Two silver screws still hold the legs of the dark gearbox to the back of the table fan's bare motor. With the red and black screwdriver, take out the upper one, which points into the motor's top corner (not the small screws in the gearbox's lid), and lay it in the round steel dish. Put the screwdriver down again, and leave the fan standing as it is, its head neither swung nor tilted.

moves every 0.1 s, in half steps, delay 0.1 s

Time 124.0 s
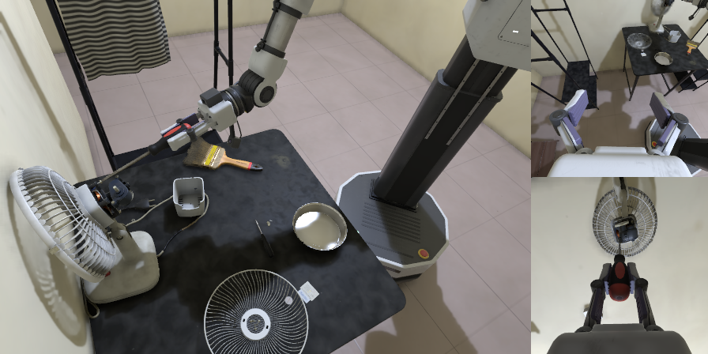C550 R465618371422521440558485420025e538542436 L711583317418551473470502595096e794501374

R498500498578478563500
R498498498580478563500
R498496498580478561500
R498498498580478563500
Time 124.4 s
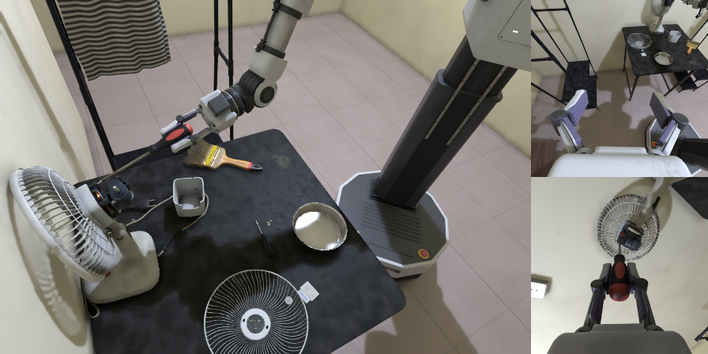C550 R465618371423521440560552440025e538542436 L711583316418551473470502595096e794501374

R498498498580478563500
R498502498578478563500
R498498498578478561500
R498500498580478563500
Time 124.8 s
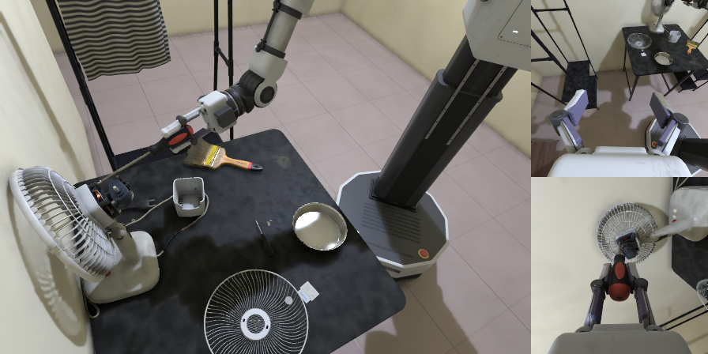C550 R465619371423521440533594490025e538542436 L711583317418551473470502595096e794501374

R498500498580478563500
R498500500578478563500
R496498500578478561500
R496500500578478563500
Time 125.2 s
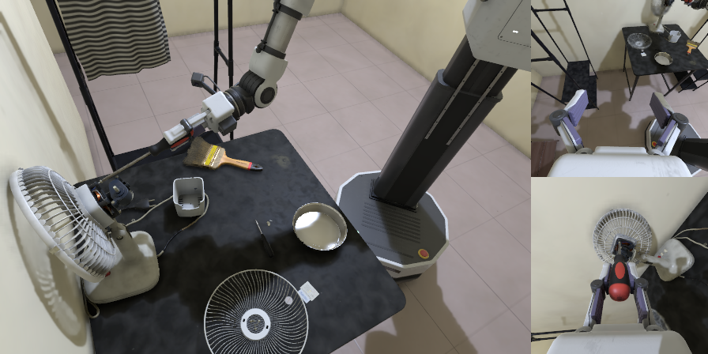C550 R465619371423521440489589545025e538542435 L711583316418551473470502595096e794501374

R498500498574480559500
R498498496550488539500
R498498498522494516500
R496498500
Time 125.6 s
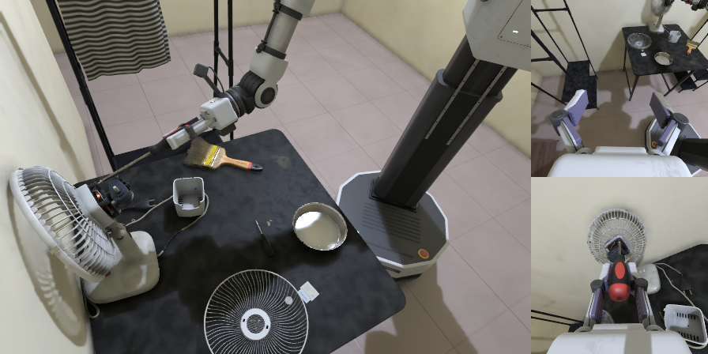C550 R465619371422521441459554573025e538542435 L711583317418551473470502595096e794501374

hold
hold
R507496505
R511494509493502495500
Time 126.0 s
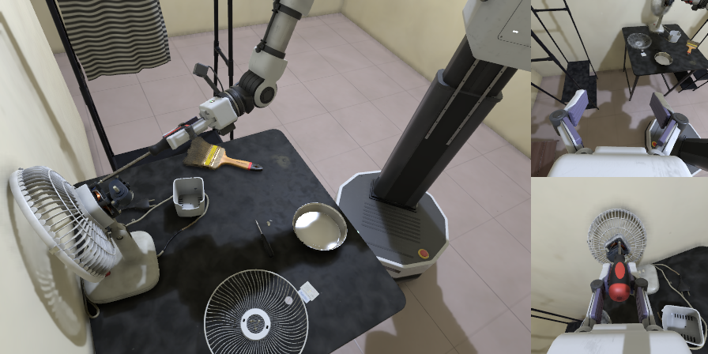C550 R465619371423521440458553573025e538542436 L711583317418551473470502595096e794501374

R511496509463510473500
R507494505433518448500
R504496504413522434500
R504494502411524430500
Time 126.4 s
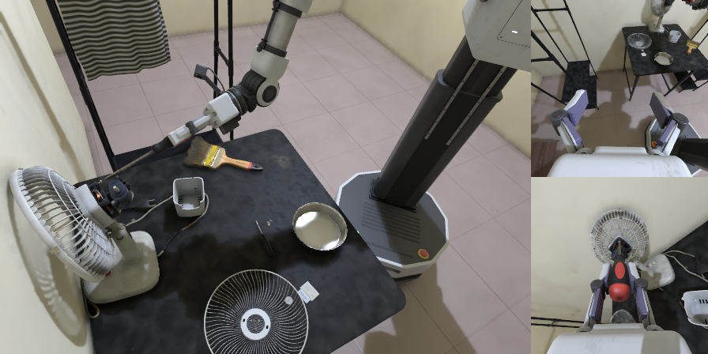C550 R466618372423521440479581555025e537541437 L711583316418551473470502595096e794501374

R504496502411524430500
R502496500411524430500
R502494502411524430500
R502494502411524430500
